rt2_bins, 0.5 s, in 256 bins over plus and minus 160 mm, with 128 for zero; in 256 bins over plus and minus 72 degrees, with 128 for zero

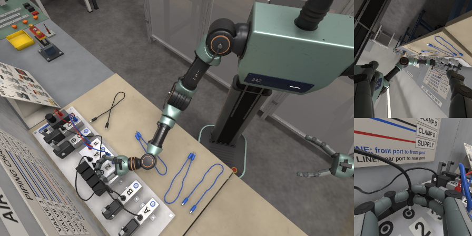R 517 -648 921, 35 -93 -8, -93 -36 10, 5, tips 0 -16 131, 12 6 133, -12 6 133. L 302 188 1060, -23 -91 -35, 93 -10 -36, 126, tips 0 75 145, 12 -74 147, -12 -74 147. Base. Camera 673 -263 1780, -50 -10 -86, -23 97 2

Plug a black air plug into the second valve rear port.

0 128 129 124 126 122 128 255 128 128 128 128 128 128 128 128 128 128 128 128 128 128 128 0 128 128 128 128 128 128 128 128 128 128 128 128
